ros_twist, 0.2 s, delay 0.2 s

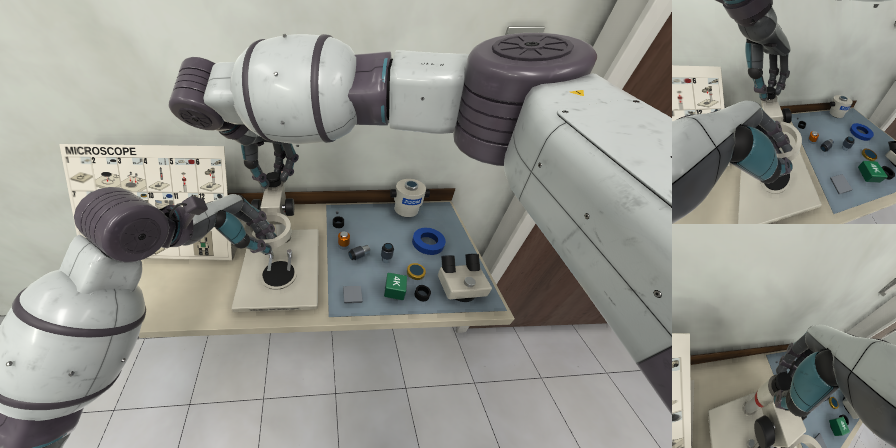R 820 117 968, 2 0 -100, 69 -72 1, 26, tips 20 33 153, 33 79 155, 8 79 154. L 646 121 921, 1 -57 -82, -100 -1 0, 5, tips 21 -47 153, 33 -73 154, 9 -72 154. Base. Head -3 43. Camera 232 -4 1351, 73 -4 -68, -5 -100 0

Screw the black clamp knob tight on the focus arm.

right_twist: {linear: {x: 0.003, y: -0.001, z: 0.001}, angular: {x: -0.04, y: 0.01, z: 0.51}}
right_gripper: {position: 0.027}
right_thumb: {thumb_x: -0.012, thumb_y: -0.043, thumb_z: 0.005}
right_index: {index_x: 0.003, index_y: 0.013, index_z: 0.000}
right_middle: {middle_x: 0.000, middle_y: 0.016, middle_z: 0.003}
left_twist: {linear: {x: 0.000, y: 0.000, z: 0.000}, angular: {x: 0.00, y: 0.00, z: 0.00}}
left_gripper: {position: 0.000}
left_thumb: {thumb_x: 0.000, thumb_y: 0.000, thumb_z: 0.000}
left_index: {index_x: 0.000, index_y: 0.000, index_z: 0.000}
left_middle: {middle_x: 0.000, middle_y: 0.000, middle_z: 0.000}
cmd_vel: {linear: {x: 0.000, y: 0.000}, angular: {z: 0.00}}
head: {pan: 0.00, tilt: 0.00}
